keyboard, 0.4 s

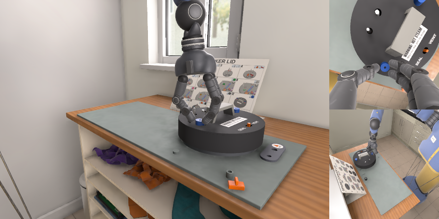R 95 172 545, 11 99 -5, 90 -12 -42, 23, tips 0 -23 176, 15 21 178, -15 22 178. Base. Camera 278, 0 27 96, 100 1 0

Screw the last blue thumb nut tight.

> a1 f3 s2 q15 l1 x1
